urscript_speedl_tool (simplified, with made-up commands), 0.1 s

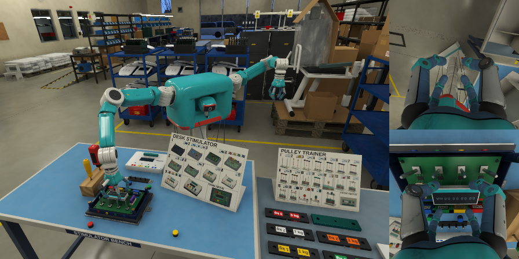R -388 723 774, -1 100 1, -53 -1 85, 73, tips 0 -43 123, 43 0 123, 0 44 123, -44 0 123. L 530 469 1366, -1 100 0, 68 0 -73, 42, tips 0 28 123, 28 0 123, 0 -28 123, -28 0 123. Base. Camera 800, -1 45 89, 100 2 0

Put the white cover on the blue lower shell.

right: speedl(in_tool([-0.086, -0.013, -0.249, 0.00, 0.00, 0.00]), a=5)
right: rq_move(108)
right: set_thumb([0.000, 0.000, 0.000])
right: set_index([0.000, 0.000, 0.000])
right: set_middle([0.000, 0.000, 0.000])
right: set_ring([0.012, 0.000, -0.001])
left: speedl(in_tool([-0.223, 0.123, -0.001, 0.03, 0.03, 0.51]), a=5)
left: rq_move(169)
left: set_thumb([0.000, 0.000, 0.000])
left: set_index([0.000, 0.000, 0.000])
left: set_middle([0.000, 0.000, 0.000])
left: set_ring([0.000, 0.000, 0.000])
set_base([0.000, 0.000, 0.00])
